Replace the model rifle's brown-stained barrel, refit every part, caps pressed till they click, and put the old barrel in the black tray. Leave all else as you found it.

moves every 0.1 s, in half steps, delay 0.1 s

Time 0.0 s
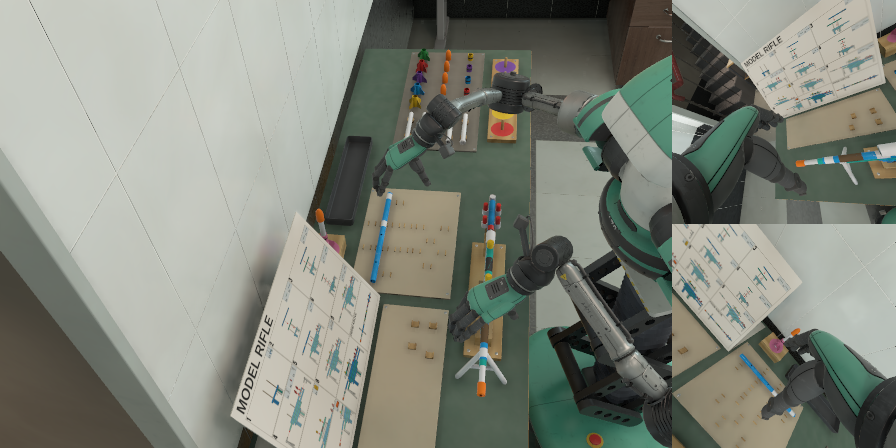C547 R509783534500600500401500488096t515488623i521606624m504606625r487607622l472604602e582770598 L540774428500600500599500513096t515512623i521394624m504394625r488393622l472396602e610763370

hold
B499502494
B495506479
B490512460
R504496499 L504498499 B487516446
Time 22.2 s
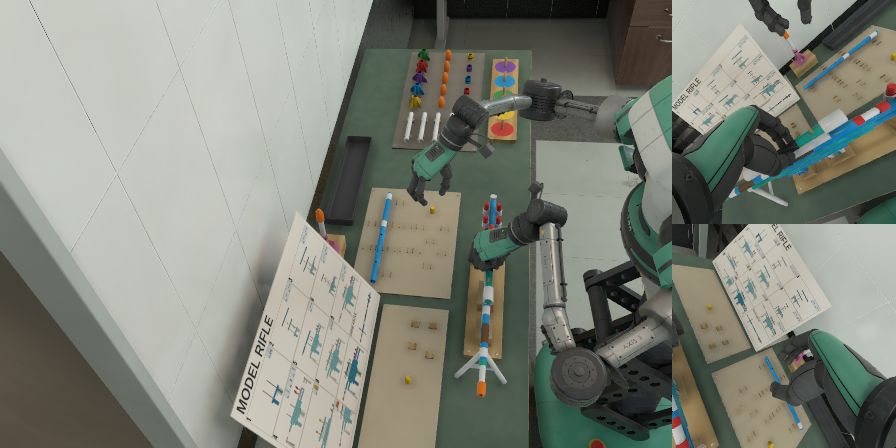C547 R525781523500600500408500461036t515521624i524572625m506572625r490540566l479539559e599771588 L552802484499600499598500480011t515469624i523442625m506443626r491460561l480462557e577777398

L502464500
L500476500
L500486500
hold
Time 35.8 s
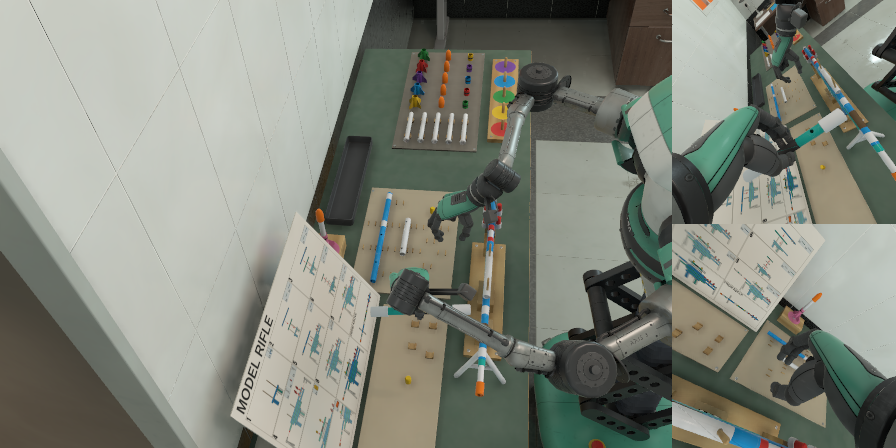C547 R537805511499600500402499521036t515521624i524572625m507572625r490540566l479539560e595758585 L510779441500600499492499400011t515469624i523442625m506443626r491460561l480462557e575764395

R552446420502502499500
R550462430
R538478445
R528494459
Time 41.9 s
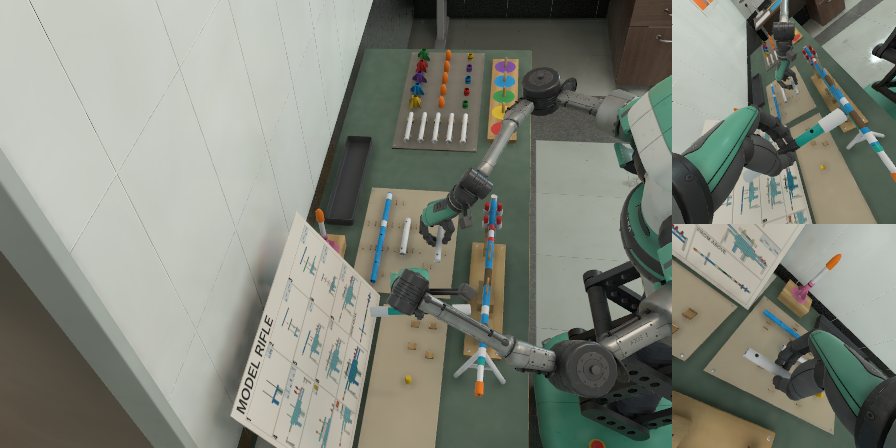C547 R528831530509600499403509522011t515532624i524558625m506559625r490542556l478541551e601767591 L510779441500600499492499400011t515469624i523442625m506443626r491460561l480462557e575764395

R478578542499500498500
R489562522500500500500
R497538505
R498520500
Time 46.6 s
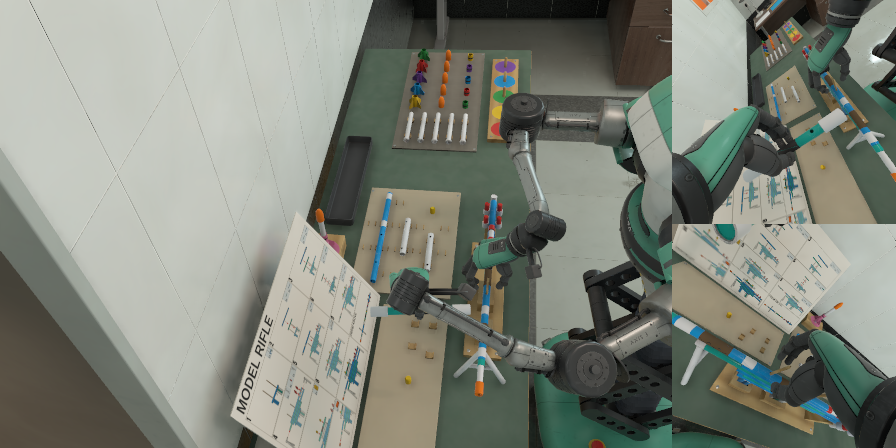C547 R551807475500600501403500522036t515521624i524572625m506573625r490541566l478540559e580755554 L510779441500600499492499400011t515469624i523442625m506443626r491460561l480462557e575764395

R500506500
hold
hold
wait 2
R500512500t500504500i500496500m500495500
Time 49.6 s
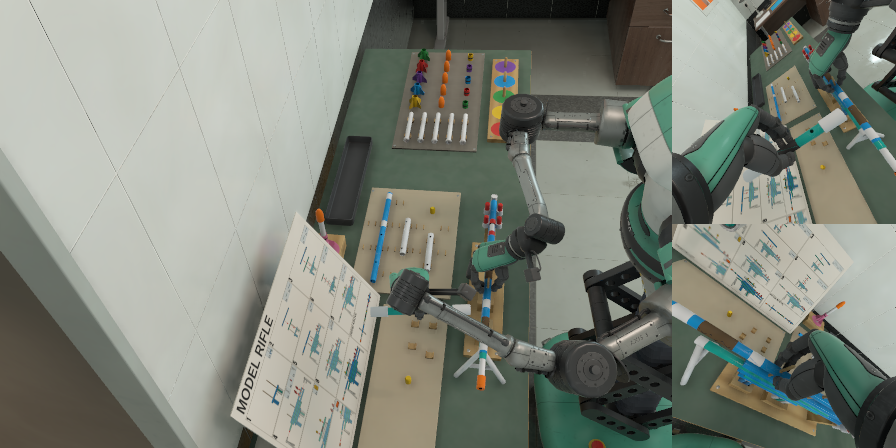C547 R550807475500600501403500522011t515531624i524557626m506557625r490540558l479541553e580756554 L510779441500600499492499400011t515469624i523442625m506443626r491460561l480462557e575764395

R500434500
R500450500m500493497r499501499l500501499
R500470500
R500484500e502486500
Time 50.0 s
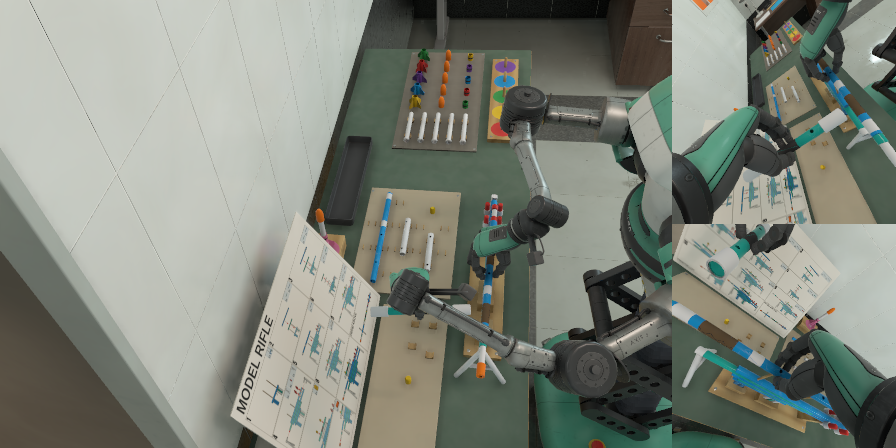C547 R550795475500600501403500522011t515531624i524557626m506557625r490542556l478542552e580750554 L510779441500600499492499400011t515469624i523442625m506443626r491460561l480462557e575764395

Re502488500
Rr500501499
hold
hold
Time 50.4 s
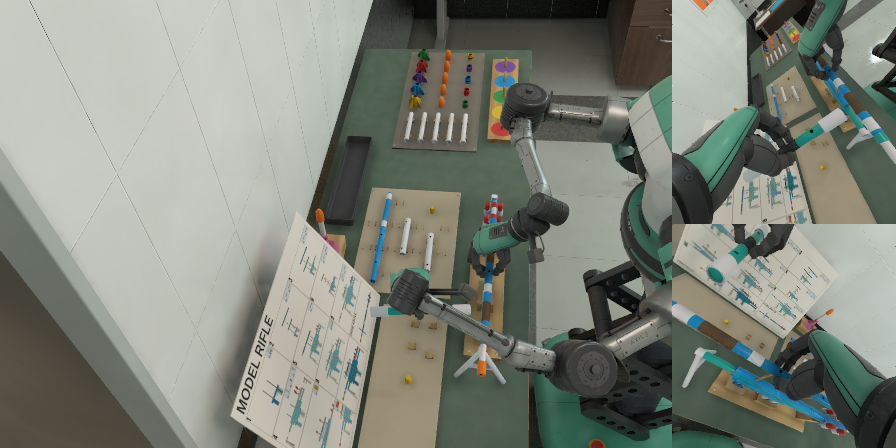C547 R550794475500600501403500523011t515531624i524557626m506557625r490542556l478542551e581748554 L510779441500600499492499400011t515469624i523442625m506443626r491460561l480462557e575764395

hold
R481506502
R456514504
R429530506
R414548508500500502500
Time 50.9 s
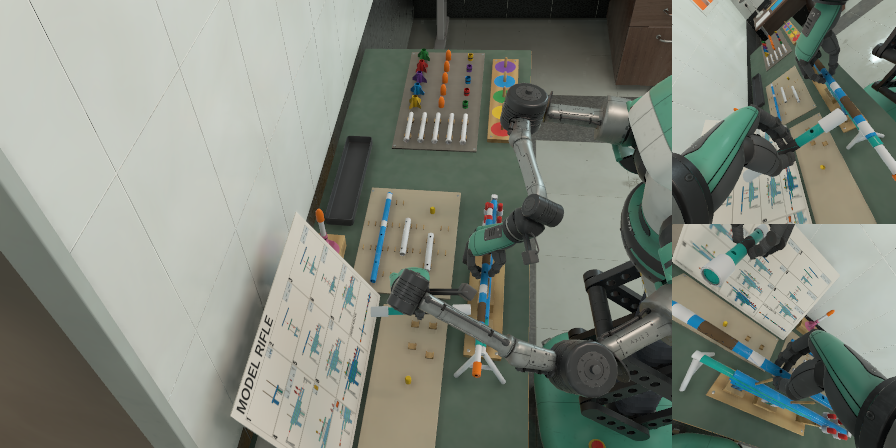C547 R546795475500600501403500523011t515531624i524557626m506557625r490543556l478542551e581749554 L510779441500600499492499400011t515469624i523442625m506443626r491460561l480462557e575764395

R411566510
R413576510501500504500
R417582511
R419582512
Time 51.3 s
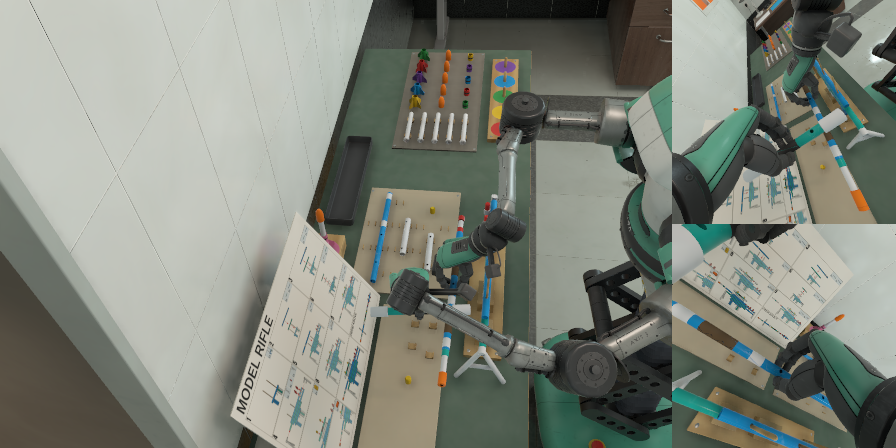C547 R529807477500600501403500523011t515531624i524557626m506557625r490543556l478542551e580754552 L510779441500600499492499400011t515469624i523442625m506443626r491460561l480462557e575764395

R419582512500498502500
R420584510
R420584510499498504500
R422584510
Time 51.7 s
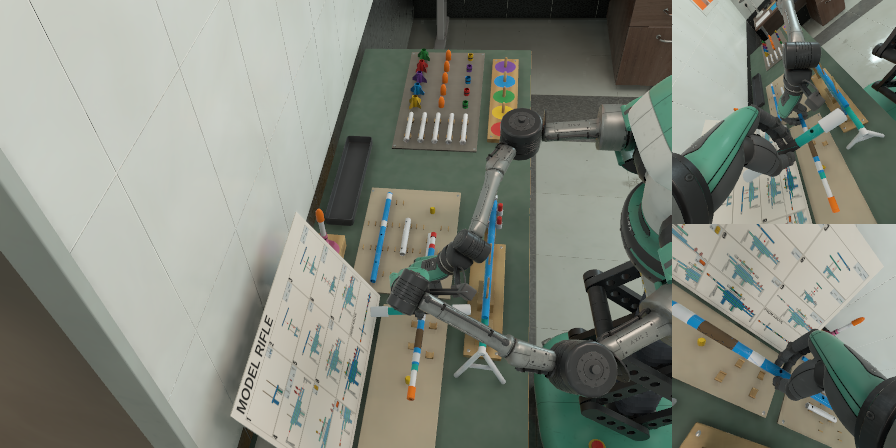C547 R512824479499600502402499522011t515531624i524557626m506557625r490543556l478542551e579763546 L510779441500600499492499400011t515469624i523442625m506443626r491460561l480462557e575764395

R426586509
R437586508e512568439
R457576506501500504500e514562448
R480564506
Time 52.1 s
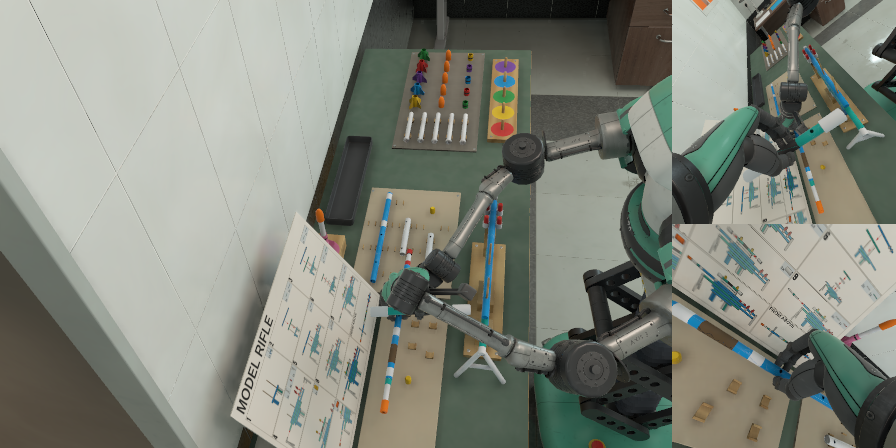C547 R497841480498600501402498521011t515531624i524557626m506557625r490543556l478542551e580773535 L510779441500600499492499400011t515469624i523442625m506443626r491460561l480462557e575764395

R492538500m500492496
R498520500
R500506500
hold
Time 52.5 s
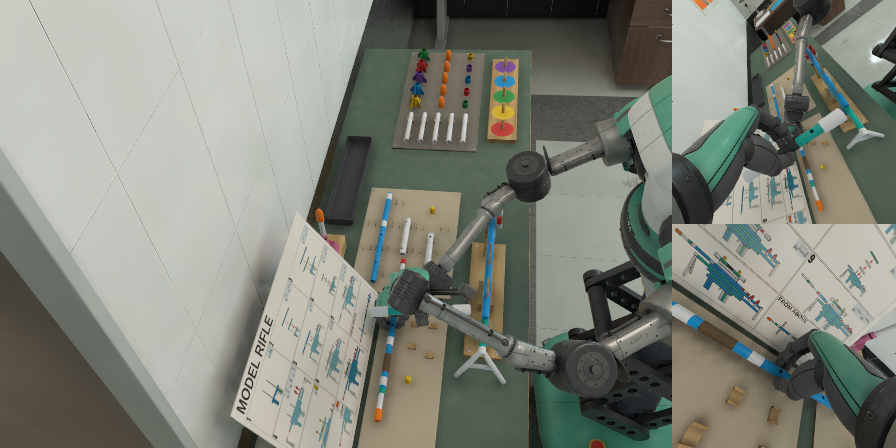C547 R494850481497600502402497521011t515531624i524557626m507557625r490543556l478542551e582779529 L510779441500600499492499400011t515469624i523442625m506443626r491460561l480462557e575764395

hold
hold
hold
R497504497496500493500
R495510497492500490500
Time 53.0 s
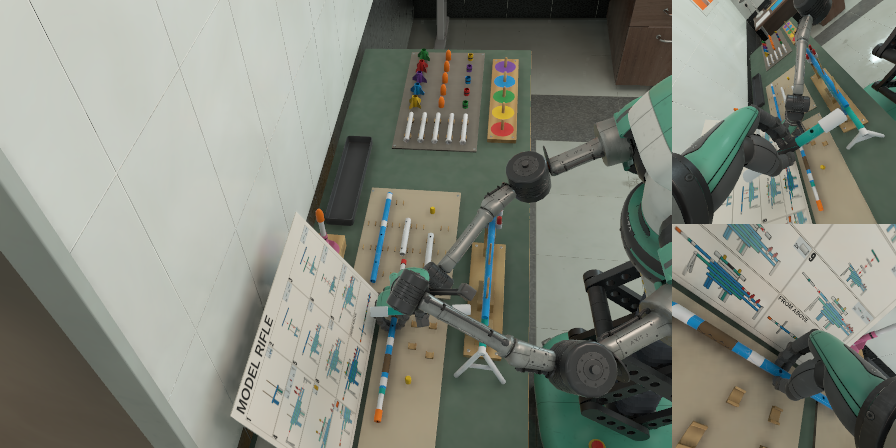C547 R494850481497600502402496521011t515531624i524557626m507557625r490543556l478542551e582780529 L510779441500600499492499400011t515469624i523442625m506443626r491460561l480462557e575764395

R497512497494500492500
R498508500
hold
hold
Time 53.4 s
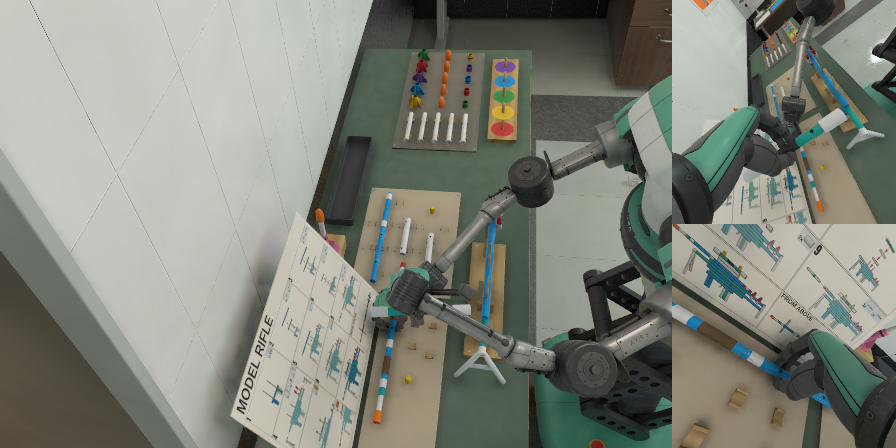C547 R493852480501600498402502521011t515530624i523557625m507557625r490543556l478542551e583780526 L510779441500600499492499400011t515469624i523442625m506443626r491460561l480462557e575764395

hold
hold
Rt500510498i499496499m499494498
R502504500t500503499i500499499m500498499
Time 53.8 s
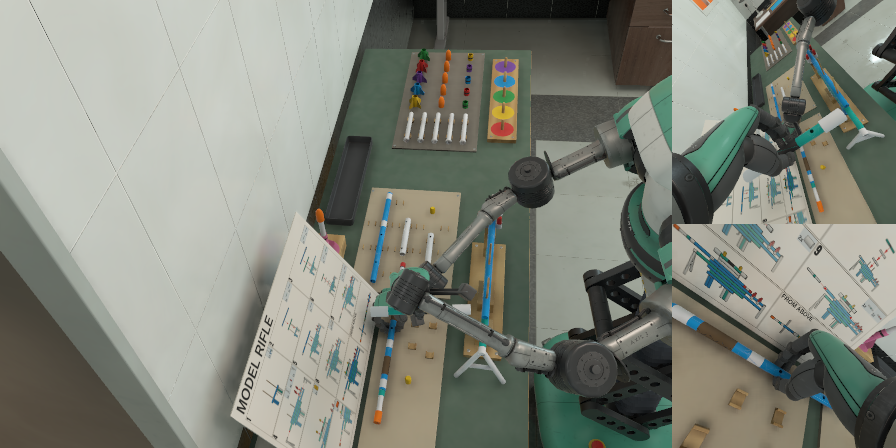C547 R493852480501600498402502521011t515530624i523557625m507557625r490543556l478542551e583780526 L510779441500600499492499400011t515469624i523442625m506443626r491460561l480462557e575764395

R502502500t500499500i500501500m500501500
R500498500i500502500m500502500
R500478500t500499500i500502500m500502500
R501458506t500498500i500503500m500503500
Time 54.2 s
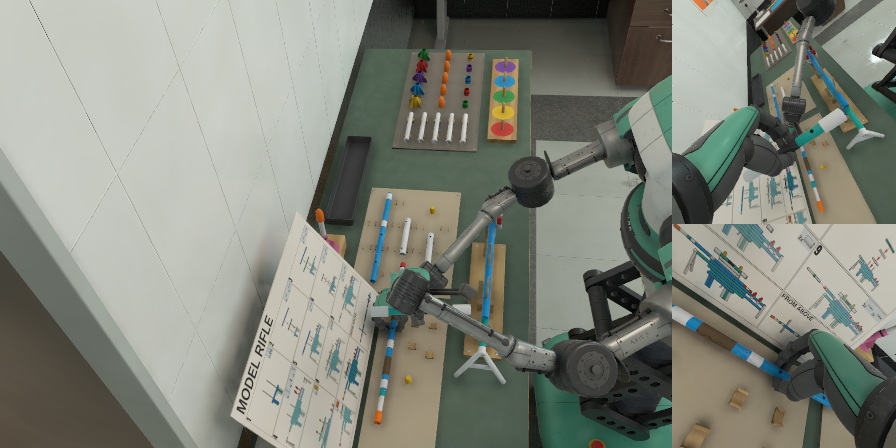C547 R493852480501600498402502521014t515528625i523557625m507558625r490543556l478542551e583780526 L510779441500600499492499400011t515469624i523442625m506443626r491460561l480462557e575764395

R505452530t500495500i500507500m500507500r500499501l500499501
R511462558t500490500i500513500m500513500r500497503l500500503
R517472586t500494500r500498506l500499504
R519480603t500498500r500499504l501497504
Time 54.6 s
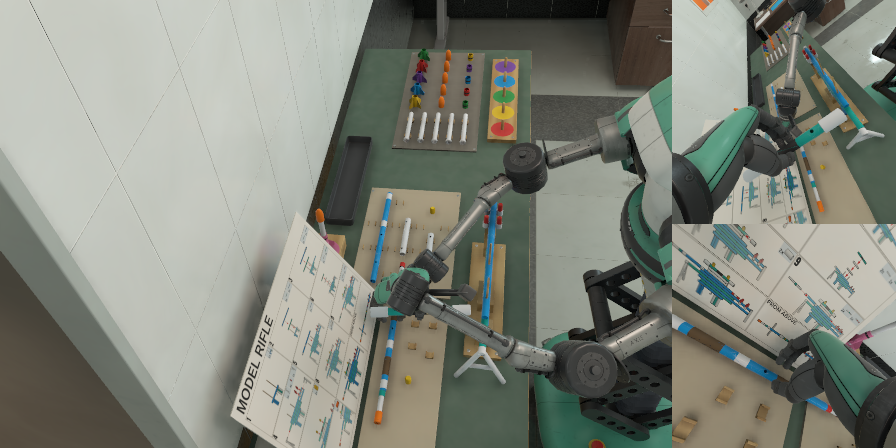C547 R494844486501600498402501521027t515523625i523565625m507566625r490541557l478541552e580776537 L510779441500600500492500400011t515469624i523442625m506443626r491460561l480462557e575764395

R518486613502500500500r500500503l501498504
R516488615r500501504l501499504
R510488615m499500500l500500502
R503492618r500501503l500500502
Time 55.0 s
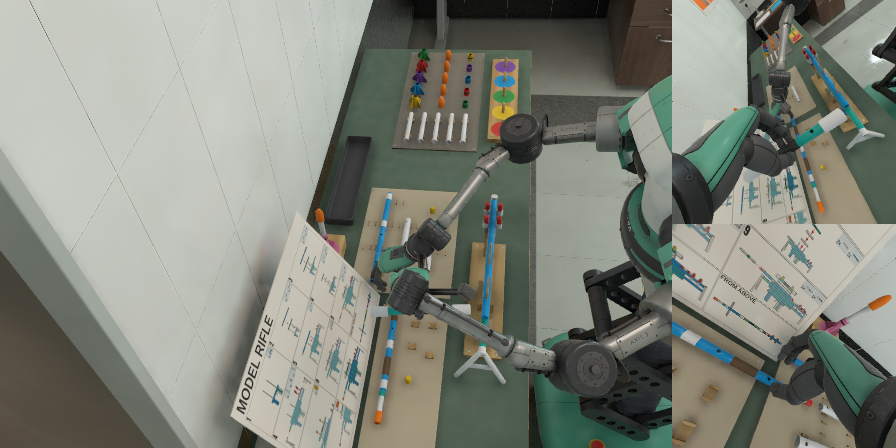C547 R498841507500600499402501521036t515521625i523572625m507572625r490540563l479539558e583773559 L510779441500600499492499400011t515469624i523442625m506443626r491460561l480462557e575764395

R495494618r500500502
R489494617502500500500
R481494615
R478498612
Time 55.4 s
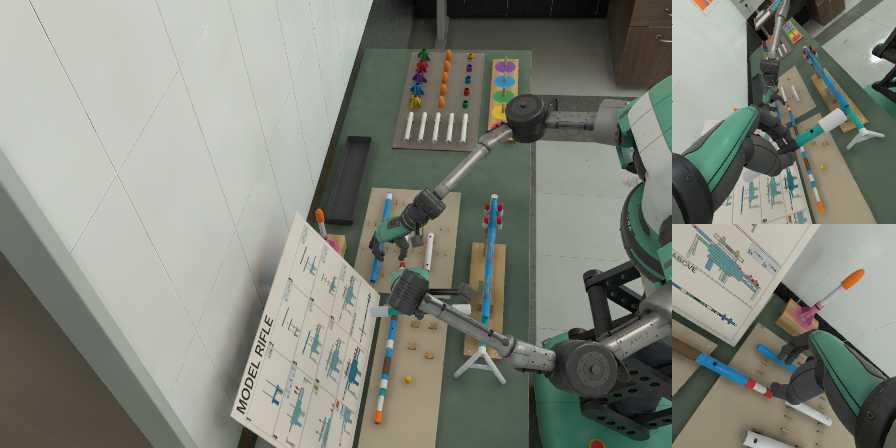C547 R497840531501600499402501521036t515521625i523572625m506572625r490541566l478539560e589771574 L510779441500600499492499400011t515469624i523442625m506443626r491460561l480462557e575764395

R477504607
R479514596
R486526569
R493538537502500500500
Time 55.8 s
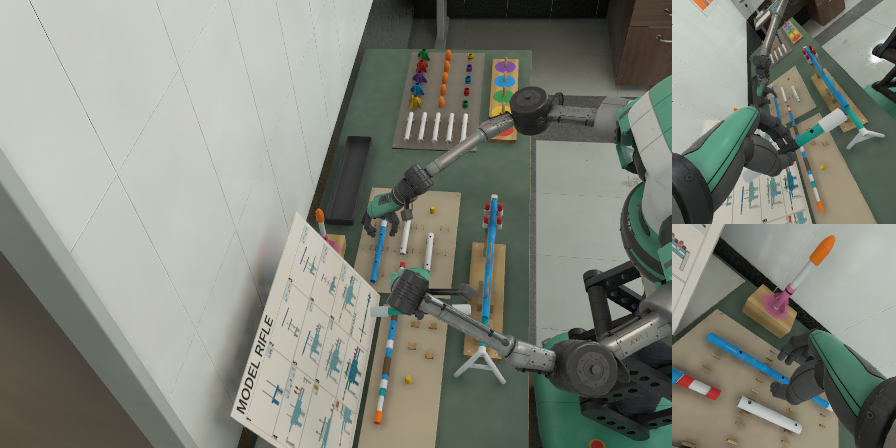C547 R492840552501600499402501521036t515521625i523572625m506572625r490541566l478539560e592771580 L510779441500600499492499400011t515469624i523442625m506443626r491460561l480462557e575764395

R499532512
R500518502
hold
R502502500
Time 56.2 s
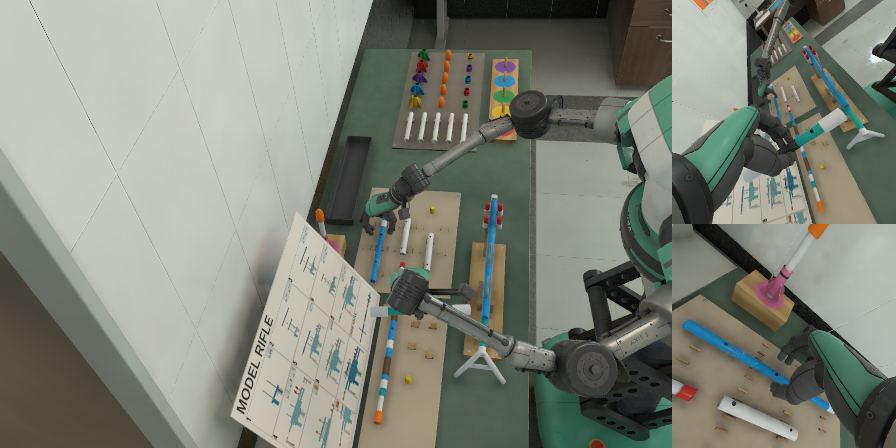C547 R491846557500600500402500521036t515521625i523572625m506572625r490541566l478539560e592774579 L510779441500600499492499400011t515469624i523442625m506443626r491460561l480462557e575764395

hold
hold
hold
R500510500t500504499i500498500m500498500
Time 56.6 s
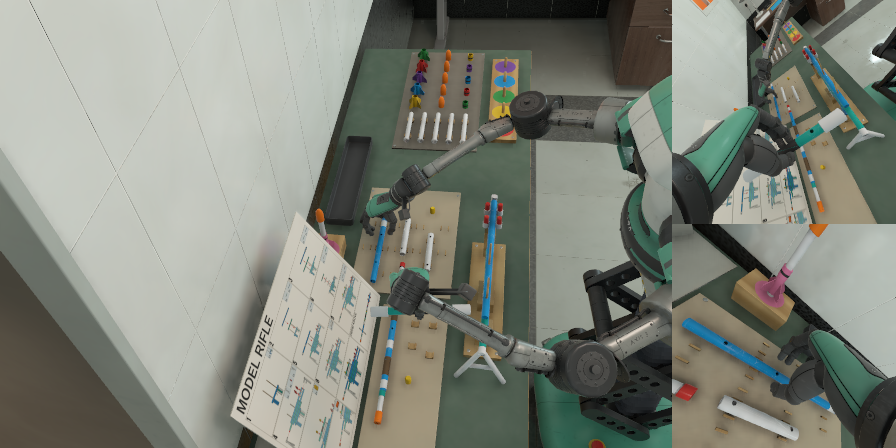C547 R491847557500600500402500521036t515521625i523572625m506572625r490541566l478539560e592774579 L510779441500600499492499400011t515469624i523442625m506443626r491460561l480462557e575764395

R500522500t500506499i500496500m500496500
R500526500t500505500i500496500m500496500
R500520502t500503500i500496500m500496500
R500514500t500503500i500496500m500496500
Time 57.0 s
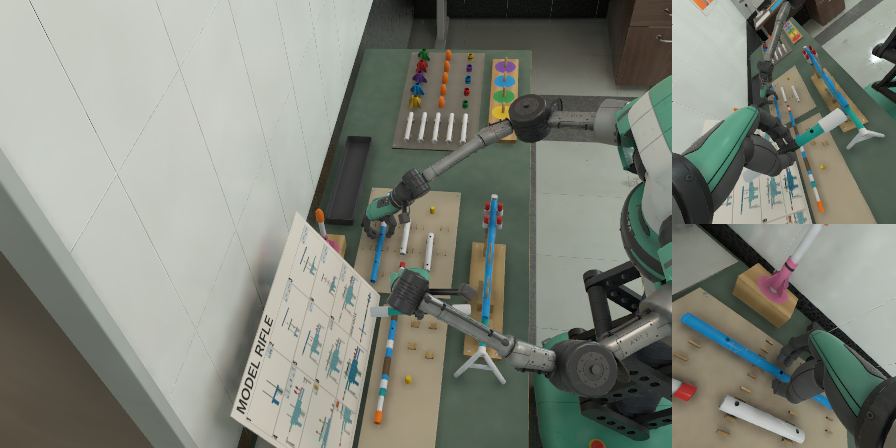C547 R491850557500600500402500521027t515526624i523568625m506568625r490541566l478539560e592776578 L510779441500600499492499400011t515469624i523442625m506443626r491460561l480462557e575764395

R500510500t500504500i500496500m500496500
Ri500495500m500496500
Rt500504500i500495500m500496500
Rt500504500i500495500m500496500
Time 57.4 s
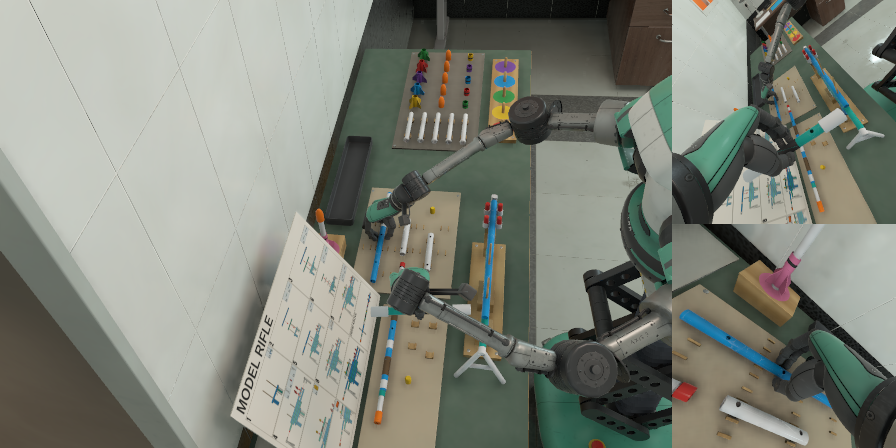C547 R491852557500600500402500521019t515529624i523563625m506563625r490541566l478539560e592777577 L510779441500600499492499400011t515469624i523442625m506443626r491460561l480462557e575764395

Rt500505500i500495500m500496500
Rt500505500i500499500m500496500
Rt500501500m500498500
R502502500t501507498i500496499m500498499
Rt501512496i499493498m500496498r500500497l501500497
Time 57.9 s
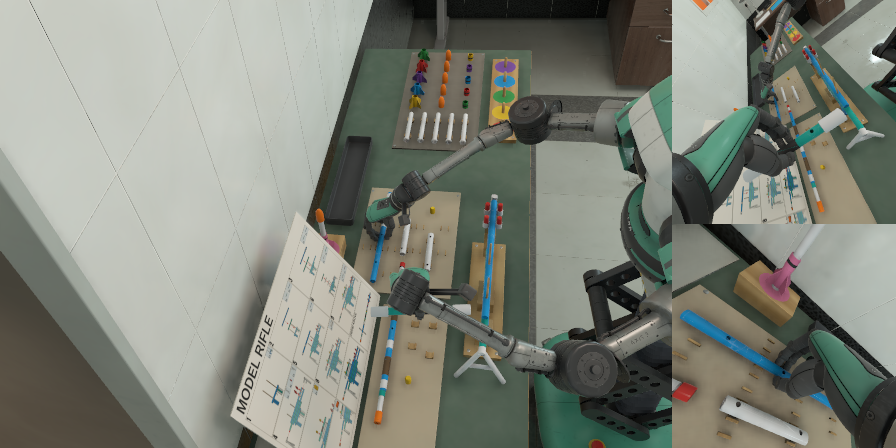C547 R491852557500600500402500521014t515531625i524560626m506560626r490541566l478539560e592777577 L510779441500600499492499400011t515469624i523442625m506443626r491460561l480462557e575764395

Rt502516495i499492497m500494497
Rt501514495i498492497r500500497
Rt501514496i498491497m500493497r500500497l501501497
Ri499493498l502499500
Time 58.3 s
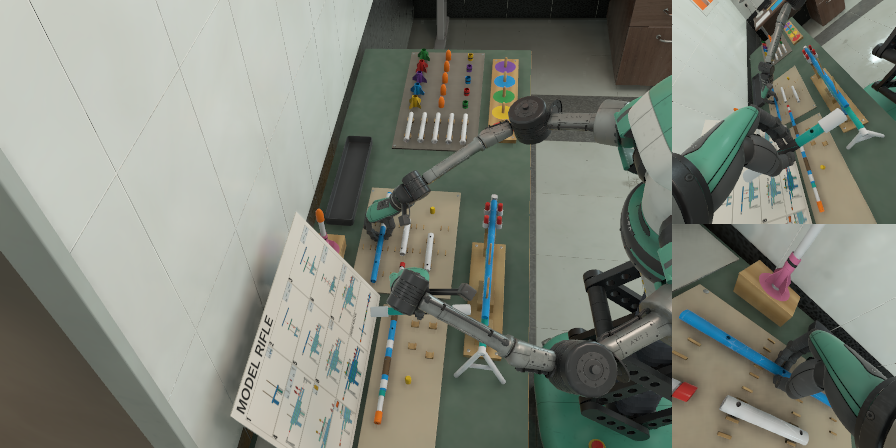C547 R491852557500600500402500521011t515533624i524559625m506560625r490540563l479539557e592777577 L510779441500600499492499400011t515469624i523442625m506443626r491460561l480462557e575764395

hold
Rl501499501
Rl501499501
hold
Ri499495498
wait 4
R500478500
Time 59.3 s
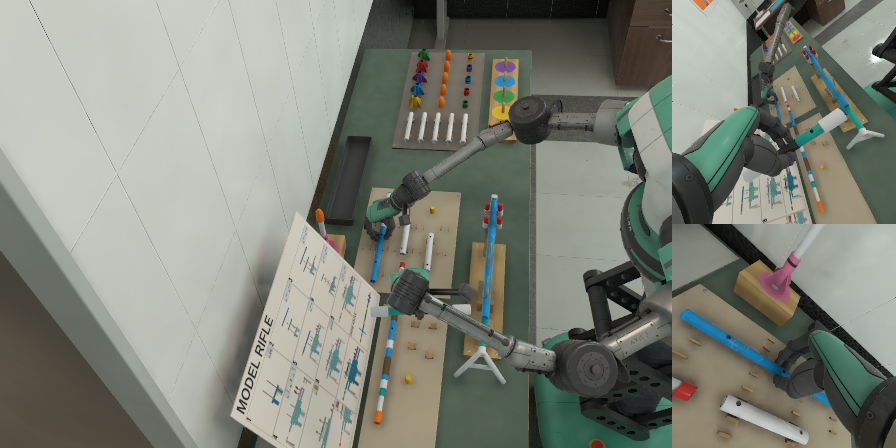C547 R491852557500600500402500521011t515534624i524560625m507560625r490540561l480538557e592777577 L510779441500600499492499400011t515469624i523442625m506443626r491460561l480462557e575764395

R503450497500502500500
R512420482500512502500l500499501
R528406468500524500500
R538398453500532500500l500499501
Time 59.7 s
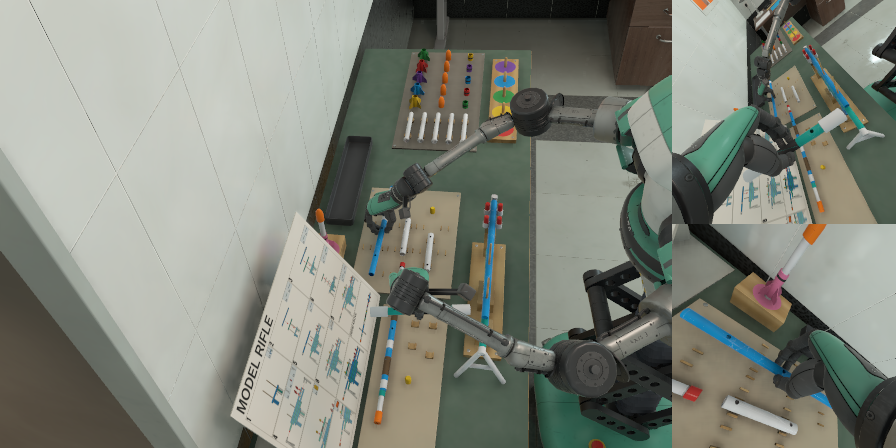C547 R493842555500600500403500526011t515534624i524560625m507560625r490540561l480537557e593773580 L509779441500600499492499400011t515469624i523442625m506443626r491460561l480462557e575764395

R541398450500534500500
R543402449500534500500l501499501
R543402449499536498500
R543400447499536498500
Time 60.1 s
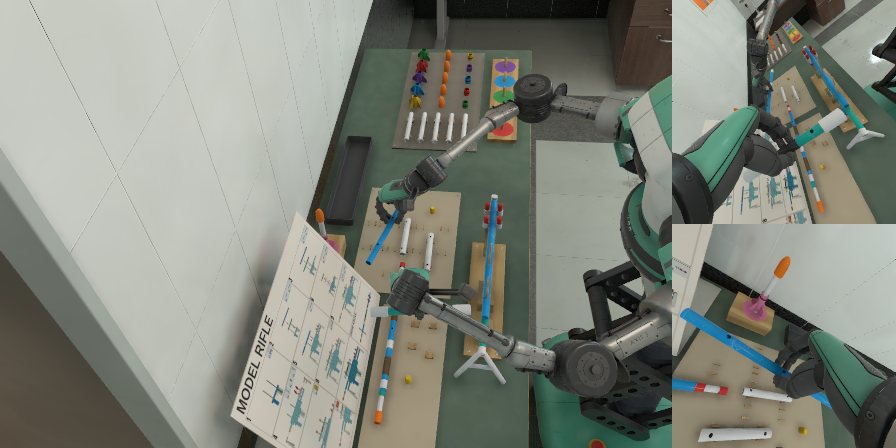C547 R502822545499600500412499548011t515534624i524560625m507560625r490540561l480536558e594764583 L510779441500600499492499400011t515469624i523442625m506443626r491460561l480462557e575764395

R544402445500536498500
R547408439500534498500
R549418433500536498500
R547436433499546498500
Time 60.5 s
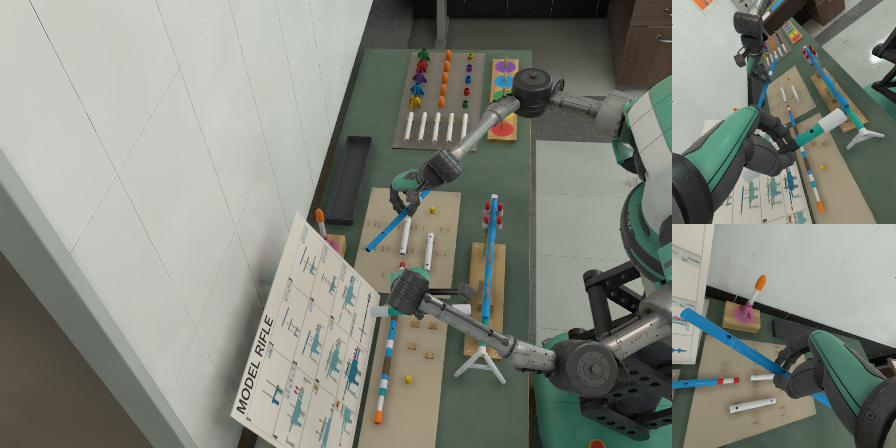C547 R511803534499600500427499568011t515534624i524560625m507560625r490540561l480535558e591757579 L510779441500600499492499400011t515469624i523442625m506443626r491460561l480462557e575764395

R542454436499556498500e465462430
R539468439499562496500e467450420
R537476441501566496500e475438414
R537484441500570498500e479448409
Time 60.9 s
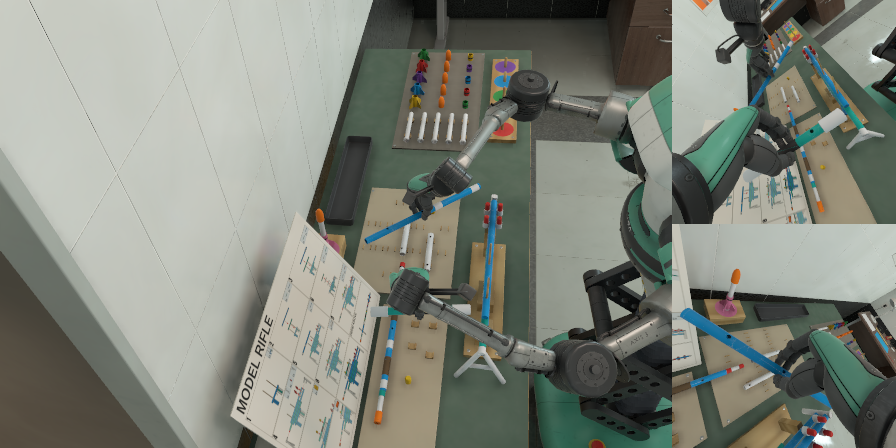C547 R519794522500600499458500591011t515534624i524560625m507560625r490540561l480535558e585749567 L510779441500600499492499400011t515469624i523442625m506443626r491460561l480462557e575764395

R535488440500570498500e485452406
R535492440500570498500e490460405
R534492442500570498500e498460405 Le500504500
R534494442500570500500e505464409
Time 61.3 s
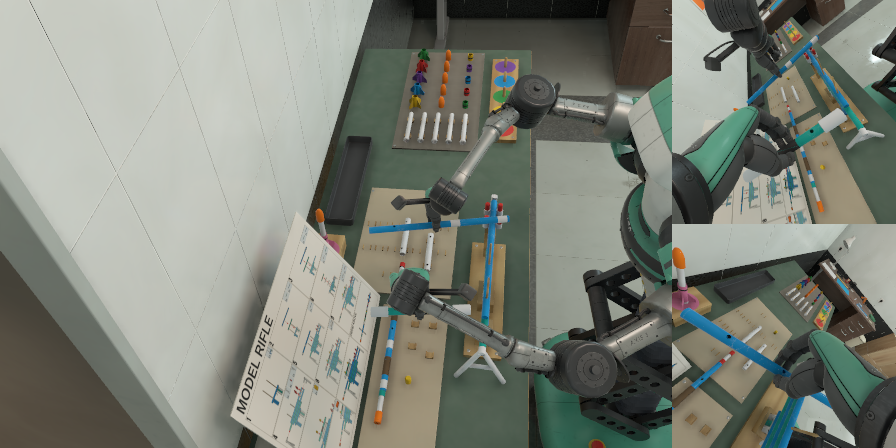C547 R526792511500600500506500600011t515534624i524560625m507560625r490540561l480535558e582739549 L510779441500600499492499400011t515469624i523442625m506443626r491460561l480462557e575764395

R534492442500570500500e511468410
R537496441498568500500e513476413
R537496441499568498500e516484415
R534496442499568498500e516492424
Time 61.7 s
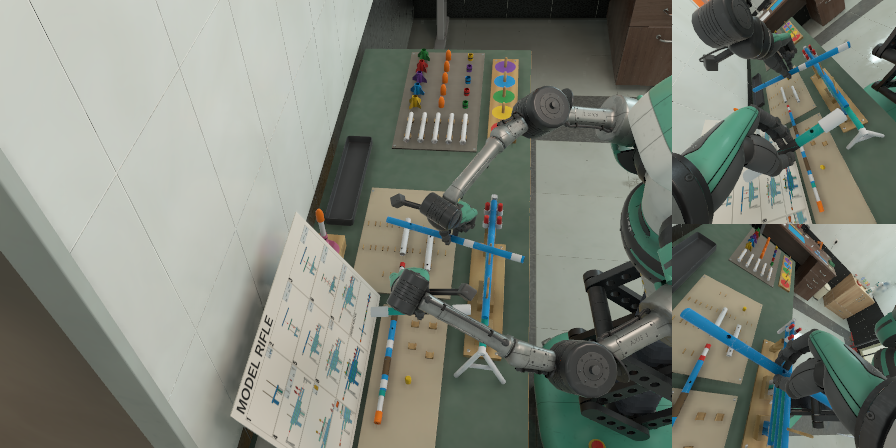C547 R533791499499600500552500586011t515534624i524560625m507560625r490540561l480535558e583733531 L510779441500600499492499400011t515469624i523442625m506443626r491460561l480462557e575764395

R534494442498568500500e512498441
R536496445498568500500e508504465
R537498447498570500500e497510493
R536498453498570500500e489512522
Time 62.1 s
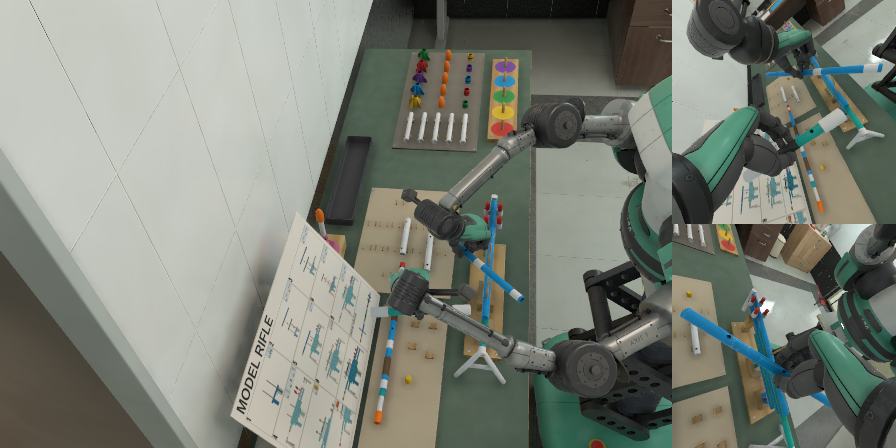C547 R540790488499600501586500552011t515534624i524560625m507560625r490540561l480535558e586732519 L510779441500600499492499400011t515469624i523442625m506443626r491460561l480462557e575764395

R535500457498570500500e483514545
R536500459498570500500e484508558
R536502461498568500500e485508562
R533506465498558500500e488512559
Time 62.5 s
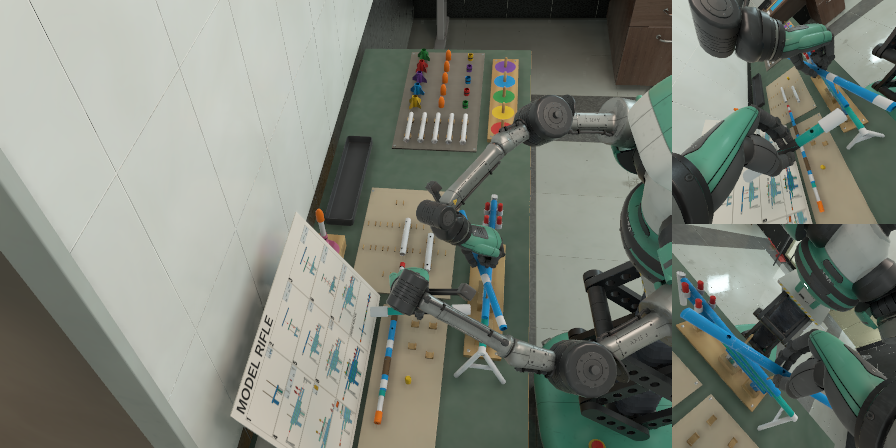C547 R547791479499600501600501506011t515534624i524560625m507560625r490540561l480535558e584734525 L509779441500600499492499400011t515469624i523442625m506443626r491460561l480462557e575764395

R525512471498546500500e487522548
R514514483498526500500e490522535
R506512493e493520519
R502504499
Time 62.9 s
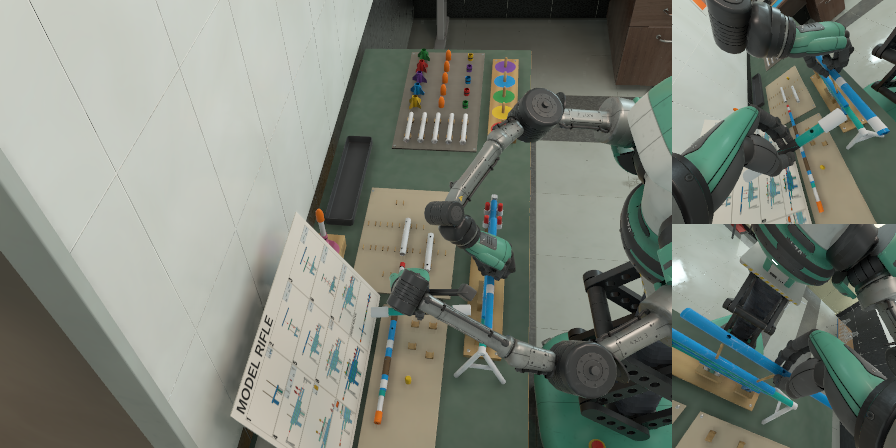C547 R552793474499600501598501479011t515534624i524560625m507560625r490540561l480535559e581737534 L510779441500600499492499400011t515469624i523442625m506443626r491460561l480462557e575765395

hold
hold
hold
hold
R500500500500502500500
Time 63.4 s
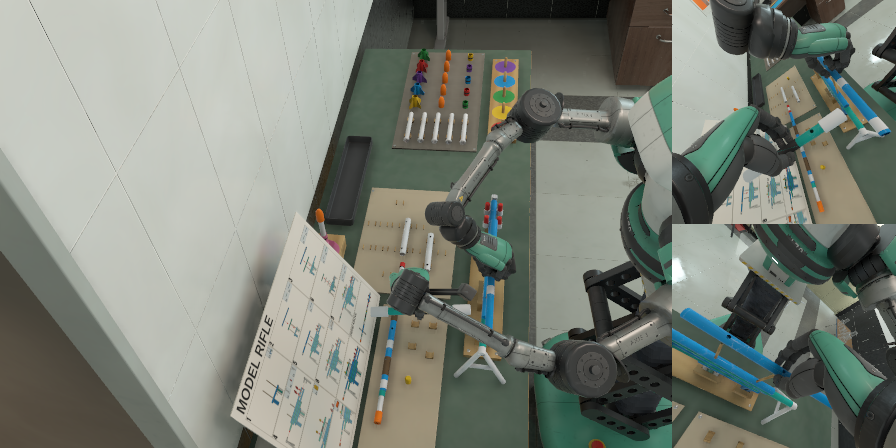C547 R552794474499600501598501479011t515534624i524560625m507560625r490540561l480535558e581738535 L510779441500600499492499400011t515469624i523442625m506443626r491460561l480462557e575764395

R500500502
R497502505498502500500
R494506509497502497500
R494510507
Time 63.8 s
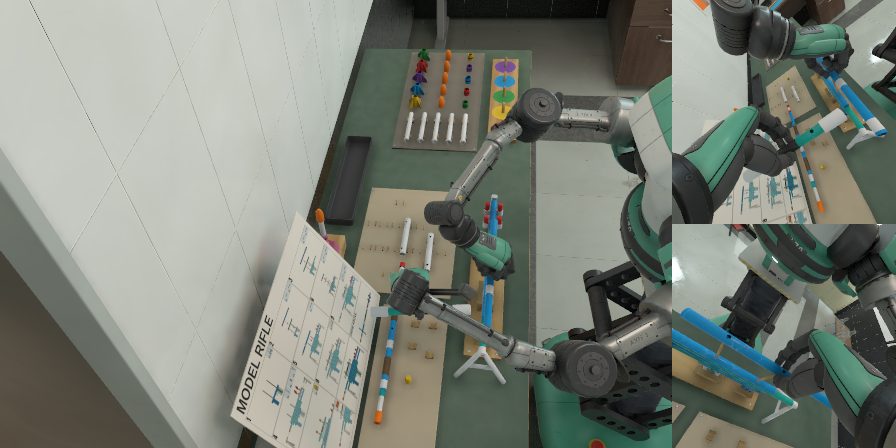C547 R551794474499600500598501478011t515534624i524560625m507560625r490540561l480535558e581739536 L510779441500600499492499400011t515469624i523442625m506443626r491460561l480462557e575764395

R497512503
R500510500
R502506500
R502502500
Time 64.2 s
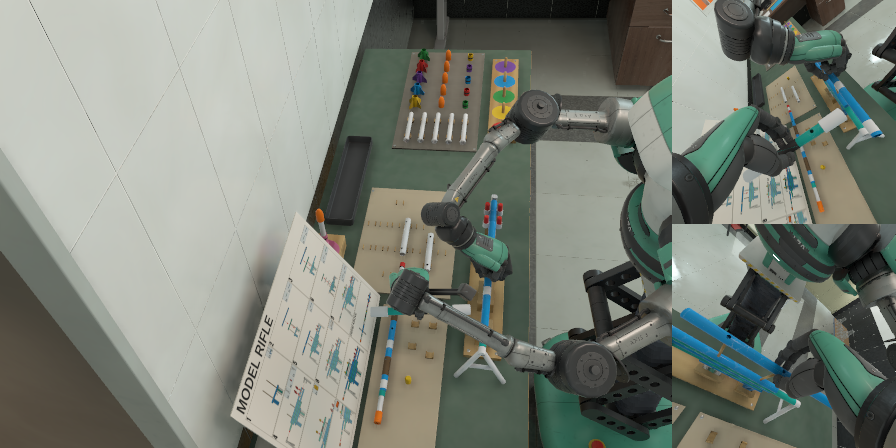C547 R551796475501600499597499477011t515534624i524560625m507560625r490540561l480535558e581740536 L510779441500600499492499400011t515469624i523442625m506443626r491460561l480462557e575764395

R500500500
hold
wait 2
R502520500
R502540500
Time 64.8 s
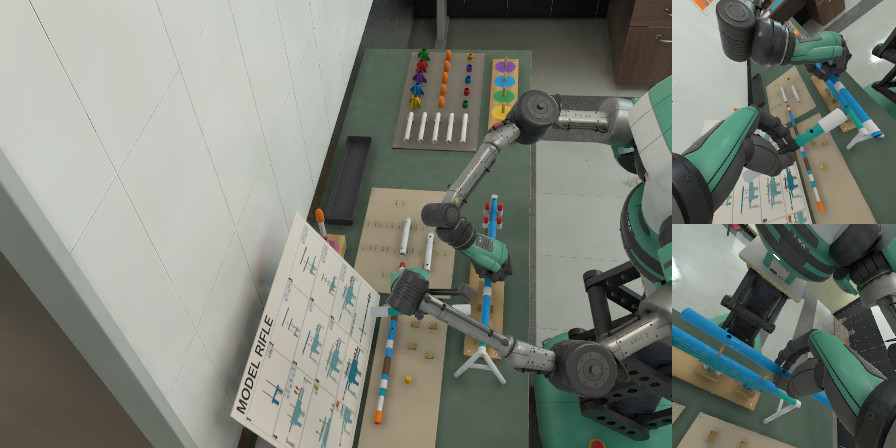C547 R551797475500600499597499477011t515534624i524560625m507560625r490540561l480535558e581740536 L510779441500600499492499400011t515469624i523442625m506443626r491460561l480462557e575764395

R500556500
R498558500e491542502
R500558500
R502550500
